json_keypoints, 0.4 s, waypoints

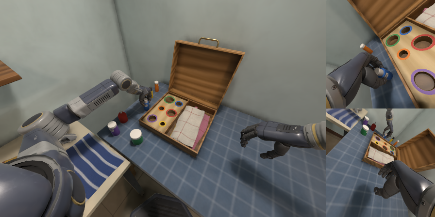R 337 -247 163, 0 0 -100, 57 82 0, 41, tips 15 19 124, 21 75 125, 4 75 125, -13 75 122, -27 78 109. L 589 216 59, 0 0 -100, -94 35 0, 27, tips 15 -24 125, 21 -66 126, 4 -65 125, -13 -60 122, -28 -62 109. Base. Head 11 46. Camera 112 16 532, 68 14 -72, 20 -98 0
{"right": {"points": [337.3, -246.6, 283.1, 319.2, -271.7, 163.1, 354.3, -221.6, 163.0], "thumb": [14.5, 18.7, 124.2], "index": [21.0, 74.9, 125.2], "middle": [4.0, 74.8, 125.4], "ring": [-12.7, 75.3, 121.8], "little": [-27.5, 77.6, 109.3]}, "left": {"points": [589.4, 215.9, 179.4, 567.2, 224.4, 59.4, 611.4, 207.7, 59.3], "thumb": [14.8, -23.5, 124.6], "index": [21.0, -66.1, 125.6], "middle": [3.6, -65.4, 125.5], "ring": [-12.5, -60.4, 121.8], "little": [-27.8, -62.1, 109.1]}, "base": [0.0, 0.0, 0.000], "head": [0.199, 0.800]}

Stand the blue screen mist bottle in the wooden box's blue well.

{"right": {"points": [337.4, -246.5, 283.1, 319.2, -271.6, 163.2, 354.4, -221.4, 163.0], "thumb": [14.7, 18.7, 124.2], "index": [21.0, 75.0, 125.2], "middle": [4.1, 74.9, 125.4], "ring": [-12.7, 75.4, 121.7], "little": [-27.4, 77.5, 109.3]}, "left": {"points": [589.5, 215.7, 189.0, 574.2, 221.6, 69.0, 604.6, 210.1, 69.0], "thumb": [15.7, -34.1, 122.6], "index": [20.8, -58.7, 123.5], "middle": [3.8, -61.9, 124.4], "ring": [-12.5, -60.4, 121.1], "little": [-27.7, -62.8, 109.1]}, "base": [0.0, 0.1, 0.001]}
